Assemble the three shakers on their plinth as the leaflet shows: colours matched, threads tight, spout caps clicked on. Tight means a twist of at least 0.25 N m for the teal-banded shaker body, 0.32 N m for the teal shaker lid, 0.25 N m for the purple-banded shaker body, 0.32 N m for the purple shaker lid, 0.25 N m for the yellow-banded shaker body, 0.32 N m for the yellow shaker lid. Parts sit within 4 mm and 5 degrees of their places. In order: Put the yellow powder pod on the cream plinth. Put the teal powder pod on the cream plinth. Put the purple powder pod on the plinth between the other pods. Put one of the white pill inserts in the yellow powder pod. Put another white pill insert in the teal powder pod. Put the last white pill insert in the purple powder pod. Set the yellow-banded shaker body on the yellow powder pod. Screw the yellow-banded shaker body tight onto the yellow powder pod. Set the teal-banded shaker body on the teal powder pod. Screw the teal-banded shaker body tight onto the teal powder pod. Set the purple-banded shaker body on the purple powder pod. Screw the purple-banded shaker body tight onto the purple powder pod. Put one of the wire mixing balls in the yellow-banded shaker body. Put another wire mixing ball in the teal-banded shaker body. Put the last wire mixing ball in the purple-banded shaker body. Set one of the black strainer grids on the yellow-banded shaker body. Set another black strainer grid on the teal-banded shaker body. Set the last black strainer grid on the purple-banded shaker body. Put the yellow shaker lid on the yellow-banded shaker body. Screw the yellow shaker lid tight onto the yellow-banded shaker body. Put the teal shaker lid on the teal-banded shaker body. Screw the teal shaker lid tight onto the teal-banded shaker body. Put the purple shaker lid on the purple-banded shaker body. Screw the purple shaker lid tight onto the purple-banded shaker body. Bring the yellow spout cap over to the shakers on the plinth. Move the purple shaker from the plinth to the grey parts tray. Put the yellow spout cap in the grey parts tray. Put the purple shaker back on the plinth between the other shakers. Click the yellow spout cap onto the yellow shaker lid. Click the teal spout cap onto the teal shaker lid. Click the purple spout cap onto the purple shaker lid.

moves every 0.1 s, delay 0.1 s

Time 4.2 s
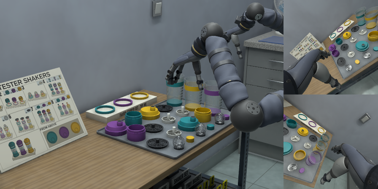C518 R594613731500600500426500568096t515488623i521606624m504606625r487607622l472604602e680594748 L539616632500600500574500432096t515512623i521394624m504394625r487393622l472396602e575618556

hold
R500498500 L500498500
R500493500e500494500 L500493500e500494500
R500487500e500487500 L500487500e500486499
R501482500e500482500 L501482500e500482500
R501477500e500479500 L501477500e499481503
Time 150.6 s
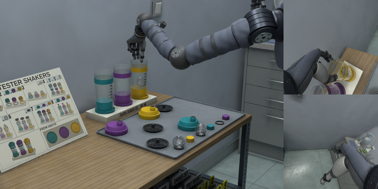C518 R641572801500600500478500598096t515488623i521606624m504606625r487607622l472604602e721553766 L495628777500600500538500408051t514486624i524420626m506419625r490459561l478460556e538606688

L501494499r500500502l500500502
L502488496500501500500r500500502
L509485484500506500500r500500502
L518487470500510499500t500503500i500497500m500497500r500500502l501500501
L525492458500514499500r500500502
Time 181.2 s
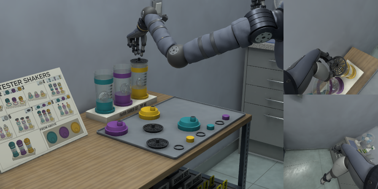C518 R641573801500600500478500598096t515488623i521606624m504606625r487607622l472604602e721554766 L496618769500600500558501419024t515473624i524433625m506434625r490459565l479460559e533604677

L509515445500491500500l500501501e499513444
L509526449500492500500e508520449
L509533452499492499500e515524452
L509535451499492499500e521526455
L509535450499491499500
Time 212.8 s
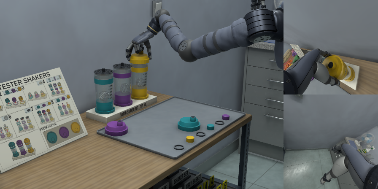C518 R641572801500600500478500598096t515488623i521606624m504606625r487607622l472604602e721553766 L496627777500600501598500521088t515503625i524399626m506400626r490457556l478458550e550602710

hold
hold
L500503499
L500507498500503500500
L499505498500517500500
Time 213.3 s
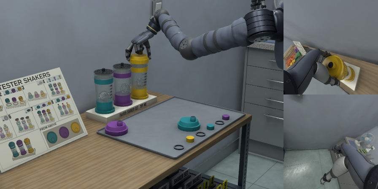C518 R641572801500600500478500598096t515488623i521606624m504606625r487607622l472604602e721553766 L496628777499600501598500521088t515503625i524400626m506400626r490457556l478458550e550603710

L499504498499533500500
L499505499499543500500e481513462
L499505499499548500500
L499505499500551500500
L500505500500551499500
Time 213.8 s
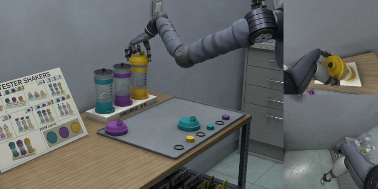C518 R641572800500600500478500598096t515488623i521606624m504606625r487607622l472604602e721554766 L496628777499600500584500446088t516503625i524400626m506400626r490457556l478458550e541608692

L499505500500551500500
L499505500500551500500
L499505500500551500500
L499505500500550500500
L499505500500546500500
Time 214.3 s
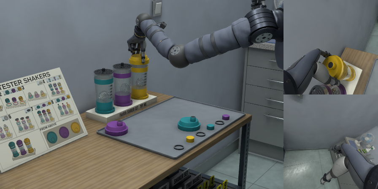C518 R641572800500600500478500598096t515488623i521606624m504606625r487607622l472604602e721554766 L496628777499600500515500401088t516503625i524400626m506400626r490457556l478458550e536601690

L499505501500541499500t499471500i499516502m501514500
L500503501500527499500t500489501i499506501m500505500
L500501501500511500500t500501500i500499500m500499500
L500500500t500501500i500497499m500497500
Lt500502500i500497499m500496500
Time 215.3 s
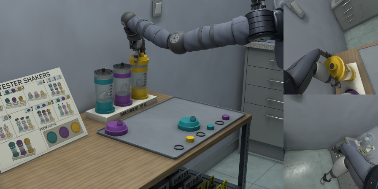C518 R641572801500600500478500598096t515488623i521606624m504606625r487607622l472604602e721553766 L496626777500600500482500402095t516509624i523400626m506396626r490457556l478458550e536597693

L501497499501453500500t500502500i500495499m500499500r500500503l500501501
L501500500501451500500t500503499m500498499r500501504l501502505
L501500501500450500500i500495498r500502507l500502504
L501500502500450499500r500501504l501501506
L501500502500450500500t499501500m500499500r499500503
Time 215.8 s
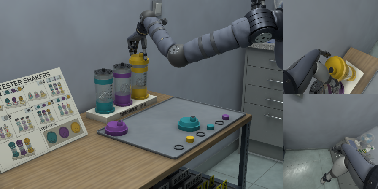C518 R641572801500600500478500598096t515488623i521606624m504606625r487607622l472604602e721553766 L496625777500600500565500424096t516512623i523395624m506394625r490459562l478460555e537605688

L500501500500449500500r500500502l501500504
L500503500500450500500r500500502l500500502
L501505500500453500500
L501507501499457500500t500495501i500506501m500504500r500501502
L501506500499473500500t500493501i500510501m500511500
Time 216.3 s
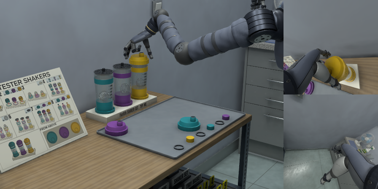C518 R641572801500600500478500598096t515488623i521606624m504606625r487607622l472604602e721553766 L495627777499600501599500513096t515512623i523396624m506394625r490459565l479461559e547603707

L502504500499490500500t500493501
L501503499t500495501i500501501m500505500
Lt501488504i500507502m500504501r500500499
Lt501474505i499515502m500511500r500500497l500500498
L500502500499500499500t501461502i499522501m500519499l501500497
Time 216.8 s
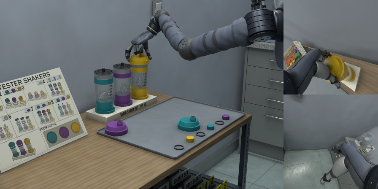C518 R641572800500600500478500598096t515488623i521606624m504606625r487607622l472604602e721553766 L496627777499600501598501521091t515507624i524401626m506400625r490459565l479461559e549602709

L500502500t501461502r500500497
Lr500500497l501499498
Ll500500498
L500503500500511500500r500500497l500500498
L500505500500527500500
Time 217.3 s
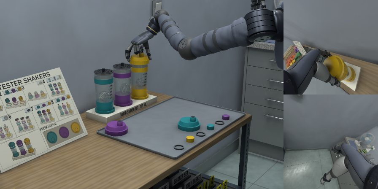C518 R641572801500600500478500598096t515488623i521606624m504606625r487607622l472604602e721553766 L496627777499600501598500520089t515506625i524403625m506402625r490460561l479460555e548603708

L500506499499540499500r500499497l500499498
L500506499499547499500
L500506499499550500500
L500506500499551500500r499499498l500499498
L500506500500551499500
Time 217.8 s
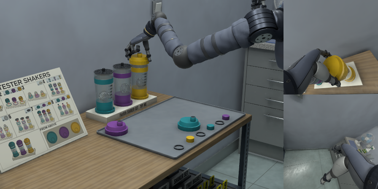C518 R641572800500600500478500598096t515488623i521606624m504606625r487607622l472604602e721554766 L496628777499600500583501444089t516506625i524403625m506402625r490459558l478459553e539607690

L500506499500551499500
L499506499500551500500
L499506499500550500500
L499506500500548499500
L499506500499545499500
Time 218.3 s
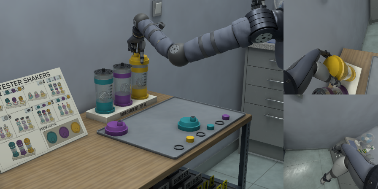C518 R641572800500600500478500598096t515488623i521606624m504606625r487607622l472604602e721554766 L496628777499600500505500400089t516506625i524403625m506402625r490458556l478458551e536599691

L500505500499533500500t499481503i499510502m500509501
L500503500500516500500t500501500i500501500m500501500
L500502499t500501500i500498500m500498500
L500501499t500502500i500497500m500497500
L500500499m500496500
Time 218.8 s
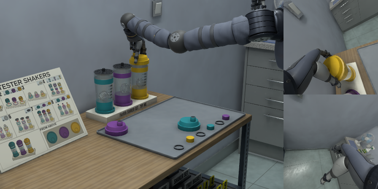C518 R641572801500600500478500598096t515488623i521606624m504606625r487607622l472604602e721554766 L496628777500600500467500406093t516509624i524400625m506400625r490458556l478458551e537592699

L500497500t500502499i500495499m500493500r500501502l500501501
L500493500500492500500t499503499m500495500r501503503l500501504
L500491500500475500500i500496499r500501506l500501503
L500493499500462500500l501501505
L501496499500455500500t500501500r500501503
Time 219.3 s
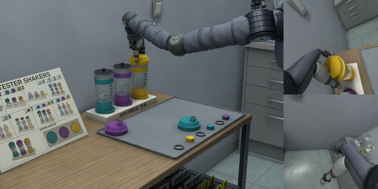C518 R641572801500600500478500598096t515488623i521606624m504606625r487607622l472604602e721553766 L495626777500600499491499400096t515511623i524394624m506393625r490460561l478460554e536598691

L501498500501451500500r500500502l500500503
L501500501501450500500r500500502l500500502
L501500501501450500500r500500502
L501500501500450500500r500500502
L500501501500450499500l501500501
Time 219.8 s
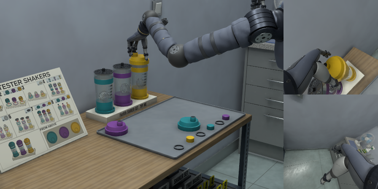C518 R641572801500600500478500598096t515488623i521606624m504606625r487607622l472604602e721553766 L496625777499600500573501432096t515512623i524394624m506393625r490460564l478460559e538605689

L500502501500450499500r500499501
L501504501499451500500
L501506500499454500500l500501500
L502507500499466500500t500492501i500509501m500509500
L501506500499484500500t500489501m500511500
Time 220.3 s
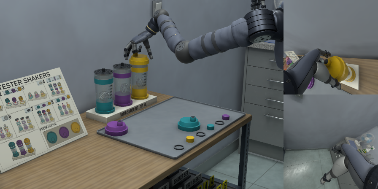C518 R641572801500600500478500598096t515488623i521606624m504606625r487607622l472604602e721553766 L496627777500600501598500518096t515510624i524396625m506395625r490460566l479461559e547602708

Lt500492501i500508501m500505500
L500502499t500494502m500502501
Lt501479503i499510502m500509501r500500498l500499498
L501501500t501465502i499516502m500516500r500500497l501500497
Lt501460500i498519502m500518499l501499497
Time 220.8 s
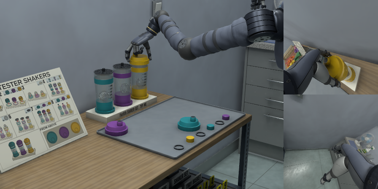C518 R641572801500600500478500598096t515488623i521606624m504606625r487607622l472604602e721553766 L496628777499600500598500521089t515506625i524402625m506401626r490460565l478461558e548602709

L500503500500509500500t501460499i498520502m500519499r500500497l501499498
L500505499500525500500r500500497l501500498
L499505499499538500500i499521502l500500498e481512464
L499506499499546499500m500520499r500500497l500500498
L499506500499550499500
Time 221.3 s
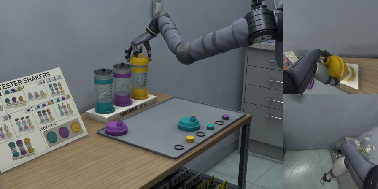C518 R641572800500600500478500598096t515488623i521606624m504606625r487607622l472604602e721554766 L496628777499600500598501481088t516504625i524401625m506401625r490460560l479460554e541606696

L500506500500551500500r500499497l500499498
L500506500500551500500
L500505499499551499500
L499506500499550499500r500499499l500499499
L499506500500549499500
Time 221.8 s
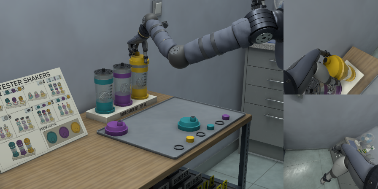C518 R641572800500600500478500598096t515488623i521606624m504606625r487607622l472604602e721554766 L496628777499600500542500409088t516504625i523401625m505401625r490459557l479459552e535603686

L500505499500547499500
L499506500500544500500m501520499r499499499l500500499
L499505500500536500500t500477502i500513502m501512500r500499499
L501502500499520500500t500496500i500502500m500502500r500501500l500500501
L501501500t500501500i500499500m499499500r500501501l500500501
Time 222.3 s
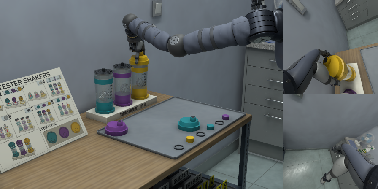C518 R641572801500600500478500598096t515488623i521606624m504606625r487607622l472604602e721554766 L496628777500600501469501405089t516505625i524401625m506401625r490458556l478458551e537592698

Lt500502500i500497500m499497500
L499499499t500502500i500497500m500497500
L500496499t500504499i500497500m500495500r500500501l501501501
L500494500500494500500t500504499i500496499m501496500r500500503l500500501
L500492500500479500500r500501504l501502503
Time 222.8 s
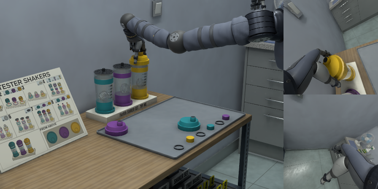C518 R641572801500600500478500598096t515488623i521606624m504606625r487607622l472604602e721554766 L496627777500600500470500405096t516510624i524395625m505394625r490459558l478459553e536593697

L500492500500464500500i500499500l501503504
L500495499501455500500r500501505l501502504
L501498499501452500500t499501500r500500504l501501503
L502499501501451499500
L501500502501450499500r500500502l500500502
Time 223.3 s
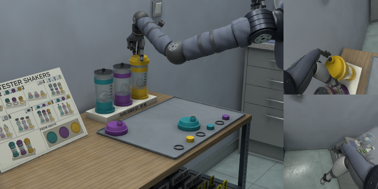C518 R641572800500600500478500598096t515488623i521606624m504606625r487607622l472604602e721554766 L495625776499600500540500408096t515512623i524394624m506394625r490460564l479462558e535602685

L501501502500450500500
L501501501500450500500
L500502500500449500500l500499501
L500504500499451500500
L501506501499454500500
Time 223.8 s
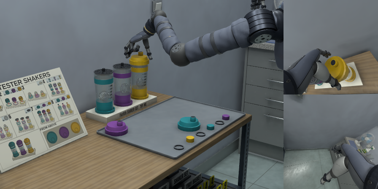C518 R641572801500600500478500598096t515488623i521606624m504606625r487607622l472604602e721554766 L495626777500600501599501487096t515513623i524394624m506394625r490460566l479461560e542604699

L502507501499463500500t500493502i500508501m500507500
L502506500499480500500m500511500
L501504499t500493501i500507501m500505500
Lt500499500i500500501
Lt501488503i499506501m500504500r500500499l500500499
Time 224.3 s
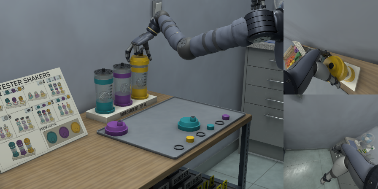C518 R641572801500600500478500598096t515488623i521606624m504606625r487607622l472604602e721554766 L496628777499600500598501521093t515509623i524400625m506400625r490460566l479461560e547601708

Lt501474504i499514502m500513500r500500497l500500497
Lt500476504l501500497
L500503500500506499500t500476503i499514502r500500497
L499505499500521499500t499475502m500513500r500500497l501499498
L499508499499536500500t499474502i499515501l500500498
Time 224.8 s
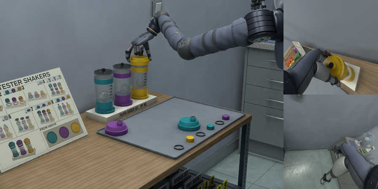C518 R641572801500600500478500598096t515488623i521606624m504606625r487607622l472604602e721554766 L496628777500600501599500514089t516506625i524401626m506401625r490460562l479461557e545603705

L500509499499544500500t499473502m500514500r500499498l500500498
L500510499499548499500t499471502i499515501r500499498l500499498
L499511500499549499500t499470502i499516502m500514500
L499512500499549499500t499469502m500515500r499499499
L500513499499548499500t499467502i498517502m500516500r499499499l500500499
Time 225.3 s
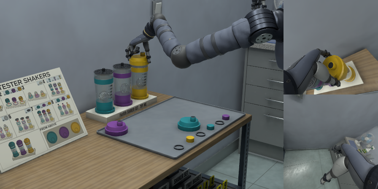C518 R642572800500600500478500598096t515488623i521606624m504606625r487607622l472604602e721554766 L496629777499600500577501436089t515506625i524402625m506402625r490459559l479459554e537605687

L499513499499548499500
L498514499499548499500t500465502i499519502m501517500r500499499l500500499
L498514499499548499500t500463501m501517500r500499499
L499514500499547499500
L499515501499544499500t498460501i499520502m501518500
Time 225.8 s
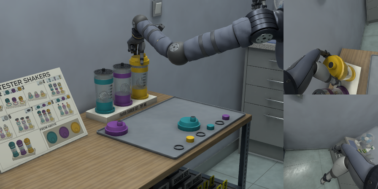C518 R642572800500600500478500598096t515488623i521606624m504606625r487607622l472604602e721554766 L496629776499600501500501400088t519505625i523402625m505402625r490458558l478459553e535598691

L500514501499529499500
L501514501499513500500t497458500i499522502m501519499r500500499l500499499
Lt497457500m501520499
Lt497455500i499523502r500499499
L499513500t498463502i500518502m501516500
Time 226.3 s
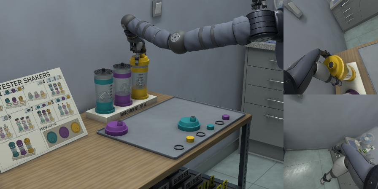C518 R642572800500600500478500598096t515488623i521606624m504606625r487607622l472604602e721554766 L496629777499600501468501405088t520506625i523402625m504403625r490458557l478458552e537593697

L499508500t499486502i500507501m501506500r499500500
L500503500t500501500i500499500m500499500r500501500
L500502500t500502500i500498500m500498500
L500501500t500502499i500497500m500497500
L500498500t500501500i500497500m500496500
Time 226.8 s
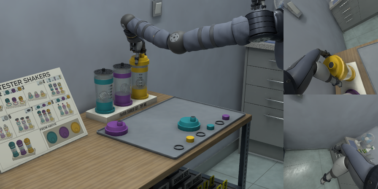C518 R641572801500600500478500598096t515488623i521606624m504606625r487607622l472604602e721554766 L495629777499600500467500406095t520510624i523399625m504400625r490458557l478458552e537592698

L501495500500499500500t497502499i500495499m501493500r500500502l501502503
L500493500500485500500t496502499r500501506l500501503
L499492500500469500500t496502499m501497500l501502505
L500494499501459500500i501500500m501499500l500500503
L501497499501454500500r500500502l500500503
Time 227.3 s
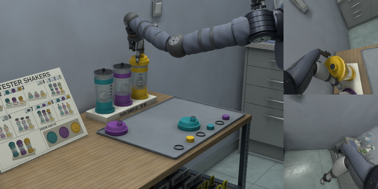C518 R641572801500600500478500598096t515488623i521606624m504606625r487607622l472604602e721554766 L495626777499600499497499400096t516512623i523394624m505394625r490459562l478460556e534599688

L502499500501452499500r500500502l500500502
L502500501501451499500r500500502
L501500501500450500500r500500502
L500501501500450500500l501500501
L500501501500450500500r500501501
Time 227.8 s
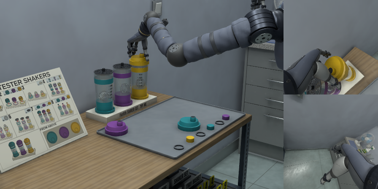C518 R641572801500600500478500598096t515488623i521606624m504606625r487607622l472604602e721554766 L496626777500600500577500437096t516512623i524394624m506394625r490459565l478460558e537604689

L500503501500450499500
L501505501500452500500l500501501
L501507500499456500500t499494501i500505501m500503500
L501506500499472500500t499492501i500507501m500511500
L501505500499489500500i500507500m500506500
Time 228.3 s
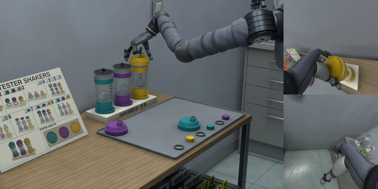C518 R641572801500600500478500598096t515488623i521606624m504606625r487607622l472604602e721554766 L495628777499600501599500517096t515510623i524398625m506395625r490460566l479461560e546601707

Lt501499501i500505500m500506500
Lt501489504i499504501m500505500l500500499
L500504500499500499500t502475505i499511502m500512500r500500497l501500498
Lt502461504i498518503m500518500l501500497
L500504500499501499500t502458501i498520502m500521499r500500497
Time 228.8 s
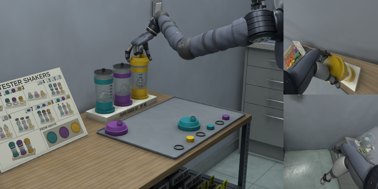C518 R641572801500600500478500598096t515488623i521606624m504606625r487607622l472604602e721554766 L496628777499600501598501522090t514506625i524402625m506401625r490460564l479461558e547601708

L500506500499510499500t502456500i498523502m500523499r500500497l501500497
L500509500499521499500t502455500r500500497
L500511499499530499500r500500497l501499498
L500512499499534499500t499456500r500499497l500500498
L500513500499535499500
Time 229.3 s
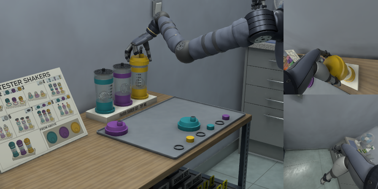C518 R642572800500600500478500598096t515488623i521606624m504606625r487607622l472604602e721554766 L496629777499600501599501489088t518505625i523402626m505402625r490460560l479461555e542605698

L499513500499533499500t495455499r500499498l500500498
L499513500498522499500
Lt499454499r500499498l500499499
hold
L499513501499502499500
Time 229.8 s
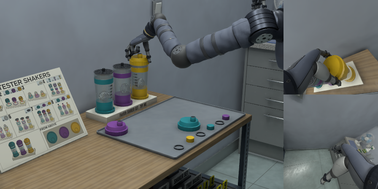C518 R642572800500600500478500598096t515488623i521606624m504606625r487607622l472604602e721554766 L496629777499600501589501454088t519505625i523402626m505402625r490459557l479460552e539606691

Lr499499499l500499499
L499513501499503499500
L499514501498511499500
L499515501498522500500
L500516500498531499500
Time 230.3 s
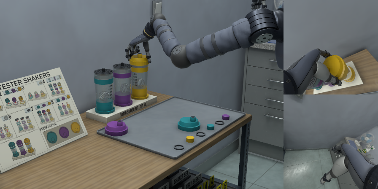C518 R642572800500600500478500598096t515488623i521606624m504606625r487607622l472604602e721554766 L496629777499600501584501445088t520505625i523402626m505402625r490458556l478459551e538606688

L500516500498536499500
L500516500499536499500
L500517500499533499500
L500517500498523499500
hold
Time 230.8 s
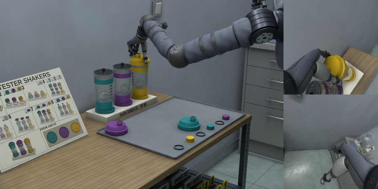C518 R642572800500600500478500598096t515488623i521606624m504606625r487607622l472604602e721554766 L496629777499600502541502409088t522505625i522401626m504402625r490458556l478459551e535603684

hold
hold
L500511500
L500505500498500499500t495463501i500519502m502517500r500499500l500499499
L500504501499485499500t494469502i500516502m502514500
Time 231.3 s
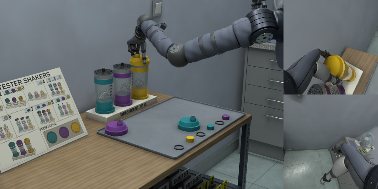C518 R642572800500600500478500598096t515488623i521606624m504606625r487607622l472604602e721554766 L496629777499600501538501408088t522504625i522401626m504402625r490458556l478459551e535603684

L500504500499468500500t495474502i500514502m502512500l500499500
L501505499499457500500t502477503i499512502m500512500
L501505500500451499500t505479503i498510502m499511501
L500505501500449499500t507481503
L500505501499449499500i498509501m499510500
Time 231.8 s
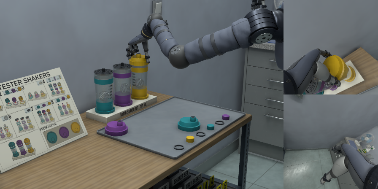C518 R641572800500600500478500598096t515488623i521606624m504606625r487607622l472604602e721554766 L496628777500600502588501453089t518505625i524401626m505401625r490457556l478458551e540606693

L500505501498451499500t505482502m500509500
L501504500498457500500t503487502i499506501m500506500
L501504500499474500500t500495501i500502500m500501500
L500504500499490499500t499500500i500499500m500499500
L499503499499498499500t500501500i500498501m500498501
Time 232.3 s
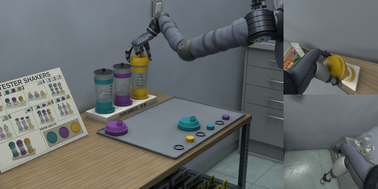C518 R641572801500600500478500598096t515488623i521606624m504606625r487607622l472604602e721554766 L496629777499600501598501520091t519507625i524401625m505401625r490457556l478458551e547602708

Lt501502500i500496500m500496501
Li500497500m500496501
L501501501m500497500
Li500499500
hold
